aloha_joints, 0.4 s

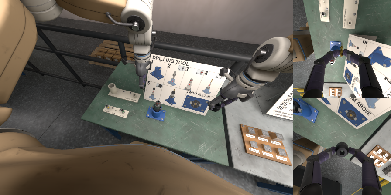R joints 125 32 -116 122 -69 21 -118, 332 -235 1085, 0 0 -100, 42 -91 0, 28, tips 0 -23 145, 0 22 146. L joints 116 3 -113 88 -69 26 -5, 401 94 1074, 1 0 -100, 100 1 1, 4, tips 0 9 146, 0 -12 146. Torso joints 595. Base. Head 11 57. Camera 86 13 1451, 53 11 -84, 20 -98 0
[2.029, 0.057, -1.979, 1.542, -1.202, 0.451, -0.086, 0.03, 0.000, 0.009, 0.146, 0.000, -0.012, 0.146, 2.178, 0.567, -2.028, 2.137, -1.207, 0.361, -2.060, 0.22, 0.000, -0.023, 0.145, 0.000, 0.022, 0.146, 0.595, 0.000, 0.000, 0.000, 0.201, 0.993]

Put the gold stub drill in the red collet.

[2.126, -0.135, -1.896, 1.503, -1.202, 0.565, 0.091, 0.00, 0.000, -0.007, 0.138, 0.000, 0.011, 0.135, 2.174, 0.566, -2.030, 2.137, -1.205, 0.357, -2.060, 0.10, 0.000, 0.007, 0.132, 0.000, -0.024, 0.117, 0.596, 0.000, 0.000, 0.000, 0.199, 0.993]
